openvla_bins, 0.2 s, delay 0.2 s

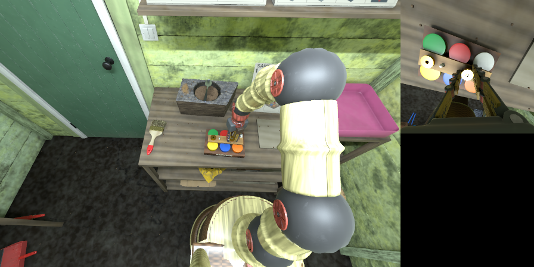R 177 25 955, 0 50 87, 96 -24 14, 29. Base. Head 2 60. Camera 1718, 0 -50 -86

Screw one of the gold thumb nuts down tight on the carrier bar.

128 128 128 128 128 128 86 128 128 128 128 128
